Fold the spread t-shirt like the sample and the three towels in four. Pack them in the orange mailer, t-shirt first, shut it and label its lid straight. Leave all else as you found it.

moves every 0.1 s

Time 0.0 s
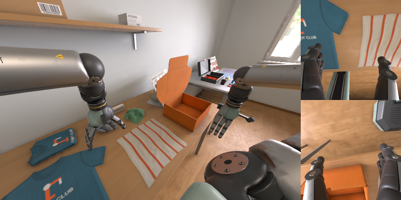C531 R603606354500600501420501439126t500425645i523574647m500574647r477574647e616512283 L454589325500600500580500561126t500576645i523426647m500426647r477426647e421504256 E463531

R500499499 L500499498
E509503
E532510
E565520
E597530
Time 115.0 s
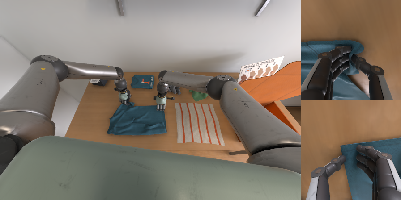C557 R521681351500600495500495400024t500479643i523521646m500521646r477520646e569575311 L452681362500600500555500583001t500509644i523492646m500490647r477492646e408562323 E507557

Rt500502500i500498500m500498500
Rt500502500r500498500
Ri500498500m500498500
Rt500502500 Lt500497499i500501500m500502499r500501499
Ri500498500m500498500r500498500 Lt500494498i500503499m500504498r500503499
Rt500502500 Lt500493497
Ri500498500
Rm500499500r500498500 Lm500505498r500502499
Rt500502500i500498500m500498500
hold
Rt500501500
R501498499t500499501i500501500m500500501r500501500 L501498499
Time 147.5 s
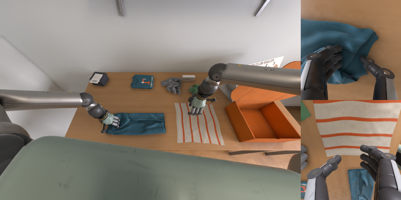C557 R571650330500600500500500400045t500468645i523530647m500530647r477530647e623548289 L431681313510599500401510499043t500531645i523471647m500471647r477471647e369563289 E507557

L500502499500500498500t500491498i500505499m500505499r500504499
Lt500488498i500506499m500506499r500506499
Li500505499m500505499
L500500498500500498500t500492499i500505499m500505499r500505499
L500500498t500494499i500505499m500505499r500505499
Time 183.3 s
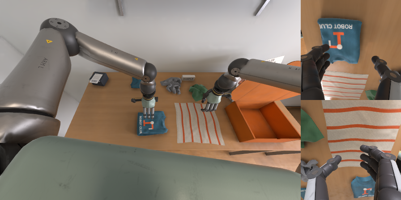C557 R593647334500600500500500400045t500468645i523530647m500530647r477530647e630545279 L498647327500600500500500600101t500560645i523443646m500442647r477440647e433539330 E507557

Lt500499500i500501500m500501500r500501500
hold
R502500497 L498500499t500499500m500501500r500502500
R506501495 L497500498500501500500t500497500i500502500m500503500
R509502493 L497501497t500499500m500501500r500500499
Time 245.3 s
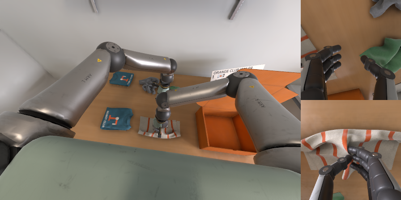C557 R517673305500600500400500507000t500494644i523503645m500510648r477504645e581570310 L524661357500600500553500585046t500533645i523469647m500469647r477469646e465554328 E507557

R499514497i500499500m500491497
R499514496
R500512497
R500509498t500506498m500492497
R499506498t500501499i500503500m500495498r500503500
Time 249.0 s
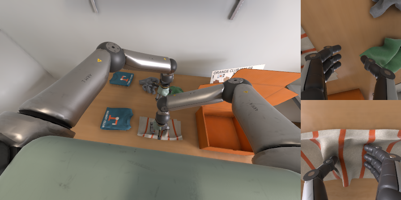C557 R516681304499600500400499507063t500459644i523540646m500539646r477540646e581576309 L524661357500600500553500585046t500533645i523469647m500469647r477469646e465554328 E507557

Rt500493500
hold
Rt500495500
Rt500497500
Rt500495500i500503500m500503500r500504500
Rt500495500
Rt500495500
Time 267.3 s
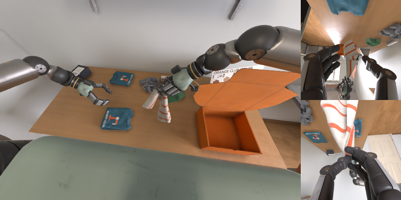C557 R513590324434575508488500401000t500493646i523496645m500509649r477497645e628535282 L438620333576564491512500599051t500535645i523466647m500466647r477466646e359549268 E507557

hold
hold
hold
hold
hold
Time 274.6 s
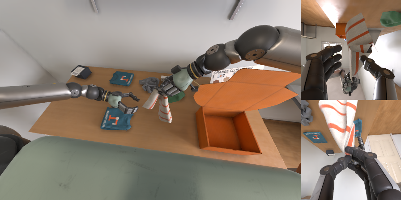C557 R513590324434575508488500401000t500493646i523496645m500509649r477497645e628535282 L480624322593534488512500599043t500531645i523471647m500470647r477470646e364556282 E507557

L517502497t500495499i500503500m500503500r500503500
L518503496t500497500i500503500
L518503496t500499500i500501500m500501500r500501500
L516502497t500496500i500503500m500502500r500502500
L512501497t500499500i500502500m500502500r500503500
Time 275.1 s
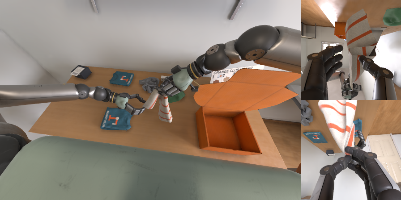C557 R513590323434575508488500401000t500493646i523496645m500509649r477497645e627535282 L489625321593534488512500599037t500527645i523474647m500473647r477473646e368558288 E507557

L508501497t500498500r500501500
L505500497t500500501r500501500
Lr500501500
hold
Lt500498500i500502500m500501500
Li500501500
Lt500495499i500502500m500502500r500502500
Lt500498500m500501500r500501500
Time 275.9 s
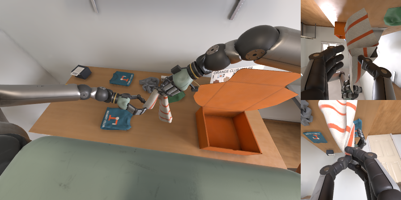C557 R513590323434574508488500401000t500493646i523496645m500509649r477497645e627535282 L491626320593534488512500599031t500524645i523477647m500476646r477476646e369559289 E507557

Lt500497500i500503500m500504500r500504500
Lt500498500i500501500m500501500r500501500
Lt500494499i500503500m500503500r500502500
Lt500499500i500502500r500502500
Lt500498499i500501500m500501500r500501500
Lt500495498i500503499m500503499r500503499
Lt500499500i500503500m500502500r500502500
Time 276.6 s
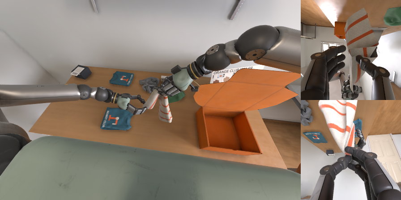C557 R513590323434574508488500401000t500493646i523496645m500509649r477497645e627535282 L491626320593534488512500599022t500519644i523480646m500480646r477479646e369559289 E507557

Li500501500m500500501r500500501
Lt500498500i500501500m500501500r500501500
Lt500501501m500501500
Lt500499501i500502501m500504500r500504500
Lt500499500i500503500m500504500r500504500
Lt500498500r500504500
Lt500497499m500501500r500501500
Lt500499500i500501500m500501500
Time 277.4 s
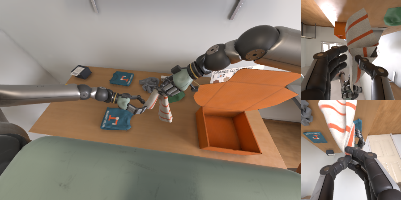C557 R513590323434574508488500401000t500493646i523496645m500509649r477497645e627535282 L491626320593534488512500599015t500517644i523484646m500484646r477484646e369559289 E507557

Lt500497500i500503500m500503500r500503500
Lt500498500i500501500m500501500r500501500
Lt500500501m500501500
Lt500501500
Lt500497499i500502500m500502500r500501500
Lt500499500i500501500m500501500
Lt500496500i500504500m500504500r500504500
Lt500499500i500501500m500501500r500501500
Lt500496498i500502499m500503499r500502499
Lt500499500i500502500m500502500r500502500
Lt500499500i500501500m500501500r500501500
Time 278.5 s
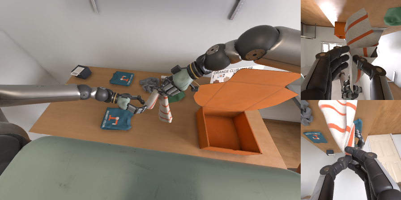C557 R513590323434574508488500401000t500493646i523496645m500509649r477497645e627535282 L491626320593534488512500599005t500512644i523489646m500489646r477488646e369559289 E507557

Lt500496499i500502500m500502500r500502500
Lt500501501i500500501m500500501r500500501
Lt500500501i500501500m500501500r500500501
Lt500497499i500502499m500502499r500502499
Lt500499501i500503500m500503500r500503500
Lt500496500i500504500m500505500r500505500
Lt500497501
Lt500496500i500505500m500505500r500505500
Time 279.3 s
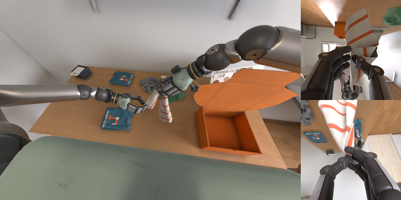C557 R513590323434574508488500401000t500493646i523496645m500509649r477497645e627535282 L491626320593534488512500599001t500510645i523493646m500492647r477492647e369559289 E507557

Lt500494500i500505500m500507499r500505500
Lt500493499r500505500
Lt500497499m500504498r500503500
Lt500492497i500502499m500507497r500503499
Lt500488494i500504498m500510496r500504498
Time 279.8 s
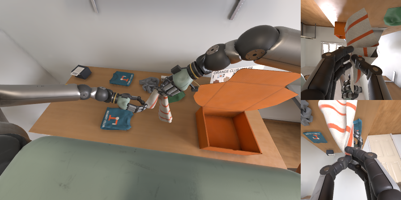C557 R513590323434574508488500401000t500493646i523496645m500509649r477497645e627535282 L491626320593534488512500599000t500509646i523498646m500491648r477498647e369559289 E507557

Lt500486494i500505498m500512496r500505498
hold
Lr500502499
L500499499
L500498499
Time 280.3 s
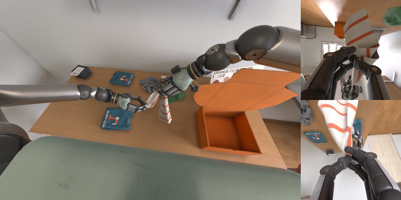C557 R513590323434574508488500401000t500493646i523496645m500510649r477497645e627535282 L491626320593534488512500599000t500506646i523503644m500489650r477502645e369559289 E507557

hold
hold
hold
hold
hold
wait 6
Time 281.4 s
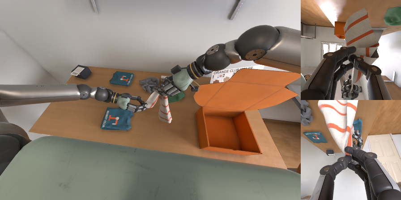C557 R513590323434574508488500401000t500493646i523496645m500510649r477497645e627535282 L491625320593534488512500599000t500506645i523503644m500489650r477502645e369559289 E507557

L499492500501500502500
R500500498501500501500 L497485501501500504500
R501501498501500502500 L495479502501500506500r500501500e496484496
R501502498500500502500 L495474502501500508500
R501502498500500502500 L494468503501500510500
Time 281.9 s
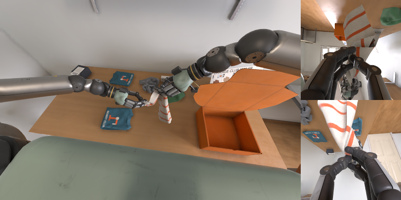C557 R513591323432573508488500401000t500493646i523496645m500510649r477497645e628536281 L488616322589544489512500599000t500506645i523503644m500489650r477502645e367553287 E507557

R501503499500500502500 L493466502501500511500
R500504499501500502500 L494465502501500511500
R500505499501500503500 L495465502501501511500
R500505498500500503500 L495465502501501510500
R500505498500500503500 L496465502501500509500
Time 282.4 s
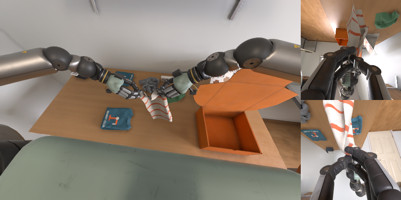C557 R513593323429570509488500401000t500493646i523496645m500510649r477497645e630540280 L485599324579560490512500599000t500506645i523503644m500489650r477503645e366545285 E507557

R498507497501500504500 L497465501501500509500
R497508497501500504500 L497465501501500509500e507478508
R497508497500500503500 L497467500501501508500
R497506498500500503500 L498471500501501507500
R497506498501500502500 L499478500500500505500
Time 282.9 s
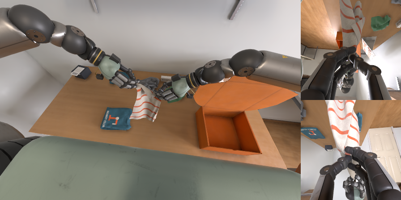C557 R511598323425565509488500401000t500493646i523496645m500510649r477497645e631544279 L482580325568573492512500599000t500506645i523503644m500489650r477503645e368534287 E507557

R498504498 L499484500500500504500
R499502498500500501500t500508496i500503500m500491496r500503500 L499490499
Rt500504498i500506501m500493497r500505501 L500494499
R501500498500500501500t500498499i500512502m500498498r500510502 L501496499
R503500497t500500499i500507502m500495498r500506502 L501496499
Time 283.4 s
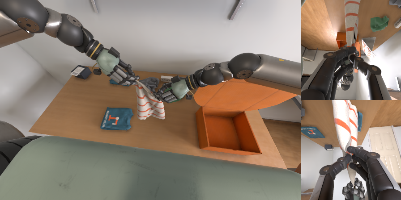C557 R511599322424564509488500401000t500492645i523503646m500510648r477503646e631546278 L482576325566574492512500599000t500506645i523503644m500489650r477503645e370532289 E507557

R505500497500500502500t500497499i500508501m500498497r500507501 L500496498
R506500497t500499500i500503501m500496498r500503501 L500495498
R507501497501500501500t500495499i500505500m500500497r500506500 L501495499
R509502497501500502500t500497500i500502500m500499498r500504501 L501495499
R513503496500500502500t500494500i500505500m500503498r500509501 L500496499
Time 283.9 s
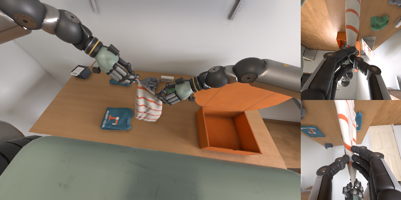C557 R515600321421561510488500401004t500488645i523509647m500509645r477509646e634548274 L482574325566574491512500599000t500506645i523503644m500489650r477503645e370531289 E507557

R517505494500500502500t500498500i500503500m500502500r500506501 L500496499
R522507492500500503500t500496500i500505500m500506501r500505500 L500497498
R526509491500500503500t500499500i500503500m500503501r500501500 L501497498
R528511490501500503500t500496500i500505500m500506501r500503500 L501497498
R527512490501500503500t500498500i500502500m500502501r500501500 L500496499
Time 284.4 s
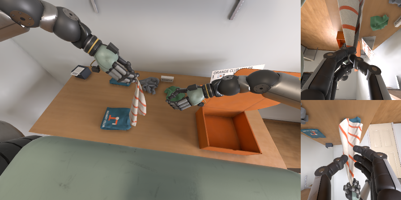C557 R527604318419558510488500401012t500484645i523514647m500514646r477514647e641551259 L482573325566574492512500599000t500506645i523503644m500489650r477503645e370530289 E507557

R523514491500500502500t500495500i500505500m500505501r500504500 L500496499
R520514493500500502500t500499500i500501500m500501500r500501500 L500497499
R517516493500500503500t500496500i500504500m500504500r500504500 L499497499
R516518492t500499500i500501500m500501500r500501500 L499497499
R515520491501500502500t500495500i500504500m500505500r500505500 L500496499
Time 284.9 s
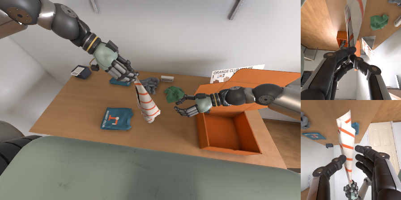C557 R539614313416554510487500401021t500480645i523518647m500518647r477518647e644554248 L482572325566574491512500599000t500506645i523503644m500489650r477503645e370530289 E507557

R514520491501500503500t500499500i500501500m500501500r500501500 L500496498
R512520491t500496500i500504500m500504500r500504500 L500497498
R510519492500500502500t500499500i500501500m500501500r500501500 L499497499
R507516494t500496500i500505500m500504500r500504500 L499497499
R504511496500500501500t500493500i500507500m500507500r500507500e500500501
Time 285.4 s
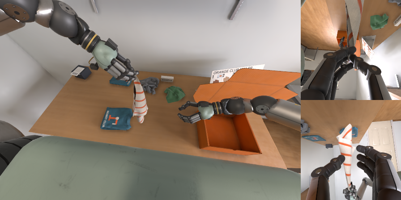C557 R544624310414550511488500401029t500476645i523523647m500522647r477522647e645556243 L482570325566574492512500599000t500506645i523503644m500489650r477503645e370530289 E507557

R501505497t500490500i500510500m500510500r500510500
R500501498t500489500i500511500m500511500r500511500
hold
L500499499
hold
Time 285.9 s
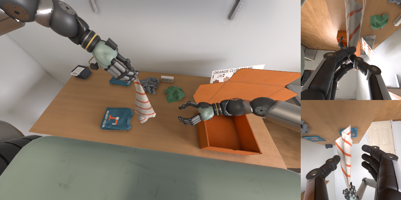C557 R545625309414550511488500401051t500465645i523534647m500534647r477534647e645556243 L482570325566574491512500599000t500506645i523503644m500489650r477503645e370529289 E507557

hold
R499499500
hold
hold
hold
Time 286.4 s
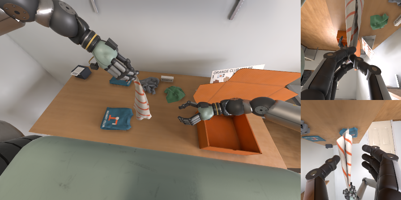C557 R544625310414550511488500401052t500465645i523535647m500534647r477534647e645556243 L482570325566574491512500599000t500506645i523503644m500489650r477503645e370529289 E507557

hold
hold
hold
hold
hold
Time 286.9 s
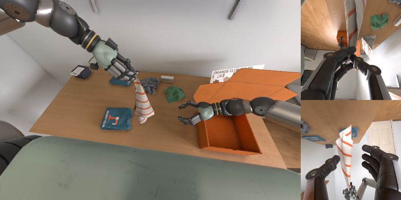C557 R544625310414550511488500401052t500465645i523535647m500534647r477534647e645556243 L482570325566574491512500599000t500506645i523503644m500489650r477503645e370529289 E507557

hold
hold
hold
hold
hold
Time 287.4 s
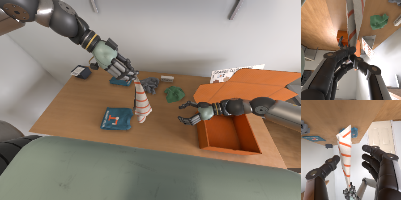C557 R544625310414550511488500401052t500465645i523535647m500534647r477534647e645556243 L482570325566574491512500599000t500506645i523503644m500489650r477503645e370529289 E507557

hold
hold
hold
hold
hold
